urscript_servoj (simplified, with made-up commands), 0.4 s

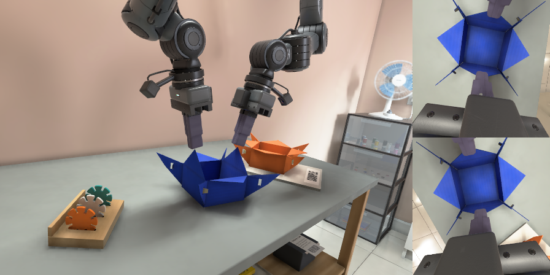R joints -15 22 -74 106 36 -64 -5, 123 3 130, 18 17 -97, 69 -72 0, 0. L joints 14 30 -60 99 -71 -47 -7, 210 86 130, -17 -17 -97, -69 72 0, 0. Torso joints 660. Base. Camera 69 624 270, 21 -95 -23, -97 -24 11
right: servoj([-0.2567, 0.3903, -1.2858, 1.8460, 0.6265, -1.1090, -0.0813])
right: rq_move(255)
left: servoj([0.2359, 0.5284, -1.0551, 1.7216, -1.2378, -0.8283, -0.1206])
left: rq_move(255)
set_torso([0.660])
set_base([0.000, 0.000, 0.0000])

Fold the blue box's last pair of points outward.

right: servoj([-0.2742, 0.3936, -1.2653, 1.8261, 0.5936, -1.0800, -0.0646])
left: servoj([0.2358, 0.5287, -1.0589, 1.6904, -1.2015, -0.8171, -0.1645])
set_base([0.000, 0.000, -0.0003])
